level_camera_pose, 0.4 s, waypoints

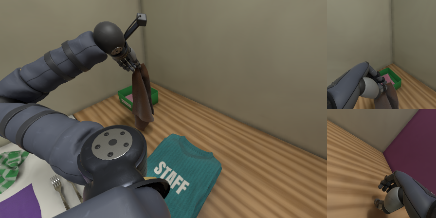R 476 508 -203, 25 97 8, 91 -26 32, 28, tips 15 25 124, 21 69 126, 4 68 125, -13 69 122, -28 71 109. L -111 198 540, 36 83 44, 54 20 -82, 0, tips 17 -38 124, 22 -50 126, 3 -48 126, -13 -47 122, -28 -49 109. Base. Head 63 39. Camera 594, 0 63 78, 100 0 0
R619627199525597508591474532028t500500500i500500500m500500500r500500500l500500500 L472550385536583544554520418000t500500500i500500500m500500500r500500500l500500500 B500500500 E500500

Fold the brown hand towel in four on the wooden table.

L473544385540581543548522415000t503461478i496524488m502512492
